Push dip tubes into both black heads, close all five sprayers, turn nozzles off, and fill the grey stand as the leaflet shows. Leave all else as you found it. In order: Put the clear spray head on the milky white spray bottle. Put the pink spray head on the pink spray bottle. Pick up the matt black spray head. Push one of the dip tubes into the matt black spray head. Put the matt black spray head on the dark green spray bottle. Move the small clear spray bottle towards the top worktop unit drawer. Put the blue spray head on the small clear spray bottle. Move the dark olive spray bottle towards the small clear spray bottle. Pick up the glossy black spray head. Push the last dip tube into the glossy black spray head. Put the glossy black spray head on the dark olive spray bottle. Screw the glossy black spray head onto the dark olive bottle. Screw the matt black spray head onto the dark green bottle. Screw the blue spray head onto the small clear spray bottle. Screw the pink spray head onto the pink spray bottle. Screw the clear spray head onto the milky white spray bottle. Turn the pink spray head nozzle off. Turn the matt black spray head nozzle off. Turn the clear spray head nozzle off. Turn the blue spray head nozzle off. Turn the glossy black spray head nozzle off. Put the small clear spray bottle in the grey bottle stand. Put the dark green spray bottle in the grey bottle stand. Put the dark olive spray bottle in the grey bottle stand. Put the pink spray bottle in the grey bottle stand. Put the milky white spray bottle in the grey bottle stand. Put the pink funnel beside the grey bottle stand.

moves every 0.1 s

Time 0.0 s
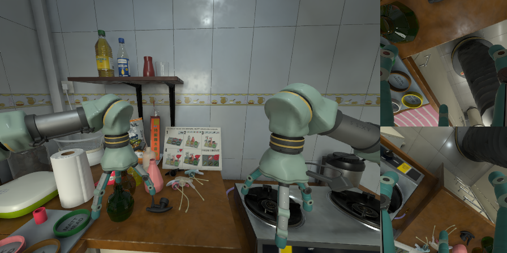C513 R549565323500600500401500490142t500418647i571541647m429541647e610535302 L450570343500600500599500510142t500582647i571459647m429459647e401523295 E494513

R500499499 L500499499
R499497499 L499498499
R499494499e499496501 L499494499e502496502
R499489498e499490501 L499489498e501491501
R499483498e499485501 L500483498e501485502
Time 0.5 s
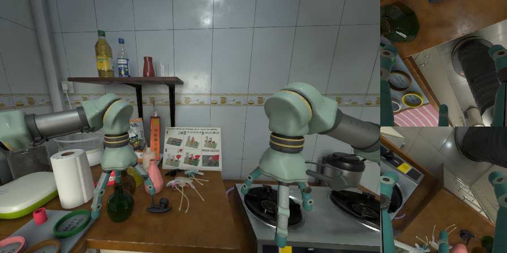C513 R549565323500600500401500490142t500418647i571541647m429541647e610534302 L450570343500600500599500510142t500582647i571459647m429459647e401523294 E494513

R500478498e499480501 L500478498e501480502
R500472499e499475501 L500473499e502476502
R500468499e498471500 L499468499e503472501
R499468499e498470500 L499468499e503472501
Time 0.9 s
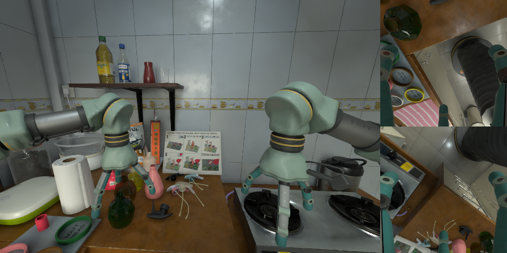C513 R550564323500600500401500490142t500418647i571541647m429541647e610533302 L450569343500600500599500510142t500582647i571459647m429459647e401521294 E494513

R499470498e498472501 L499470499e502473501
R499471499e499473501 L500471499e502473502
R500471499e499473501 L500471499e502473502
R500471499e499473501 L500471498e502473502
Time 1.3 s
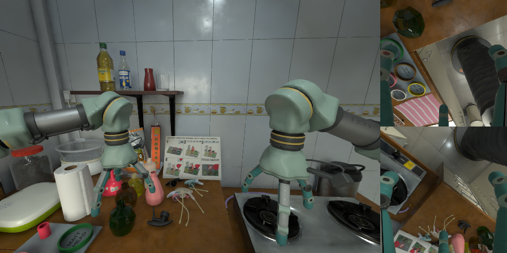C513 R549563323500600500401500490142t500418647i571541647m429541647e609533301 L450568344500600500599500510142t500582647i571459647m429459647e401522294 E494513

R500471499e499473501 L500471498e502473501
R499472498e499474501 L499472498e501474502
R499472498e499473501 L499472499e501474502
R499471498e499473501 L499472499e501474502
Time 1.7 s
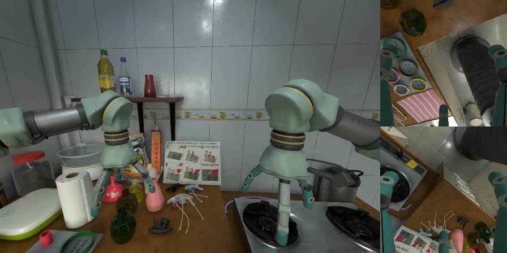C513 R549563323500600500401500490142t500418647i571541647m429541647e609533301 L450568343500600500599500510142t500582647i571459647m429459647e401522294 E494513

R499472499e499473501 L500472499e502474502
R500472499e499473501 L500472498e502474502
R500471499e499473501 L500471498e502473502
R500471499e499473501 L500471498e502473502
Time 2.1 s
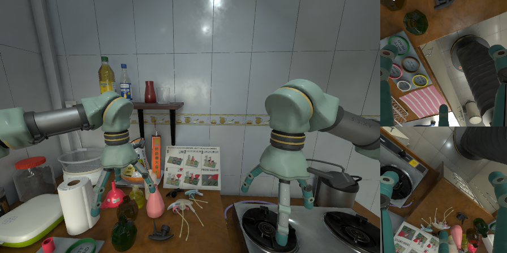C513 R550563323500600500401500490142t500418647i571541647m429541647e609533301 L450568343500600500599500510142t500582647i571459647m429459647e401522294 E494513

R499471498e499473502 L499471499e502473502
R499472498e499474502 L499472499e501474502
R499472498e499473502 L499472499e501474502
R499472499e499473502 L499472498e501474502
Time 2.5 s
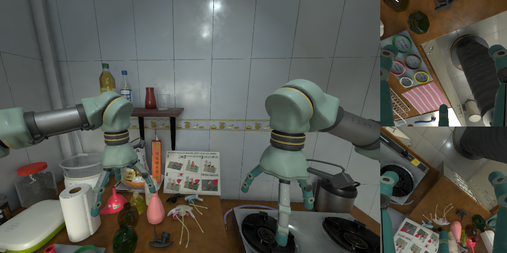C513 R549563323500600500401500490142t500418647i571541647m429541647e609532301 L450568343500600500599500510142t500582647i571459647m429459647e401521294 E494513

R499471499e499473501 L500472498e502473502
R500471498e499473501 L500472498e502473502
R500472498e499473501 L500472498e502474502
R500474498e499475502 L499474499e501476502
